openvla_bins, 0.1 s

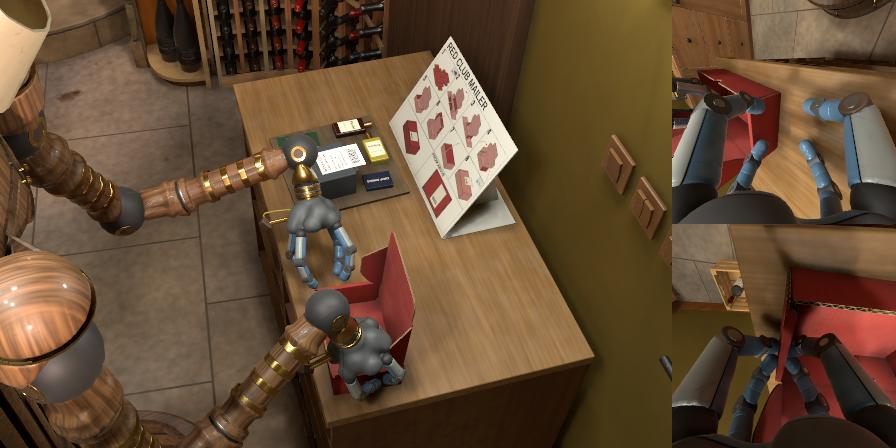R 92 310 1673, 38 54 75, 42 -82 38, 11, tips 0 -21 172, 12 1 172, 0 10 172, -19 -5 172. L -25 115 1836, 20 97 16, -83 8 56, 79, tips 0 49 179, 50 0 179, 0 -49 179, -49 0 179. Base. Camera 2329, 0 -64 -77

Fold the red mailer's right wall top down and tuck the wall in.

128 128 128 128 128 128 1 128 128 128 127 128 128 128 127 127 129 128 128 128 128 128 128 128 128 103 128 128 128 128 128 128 128 128 128 128 128 128 128 128 128
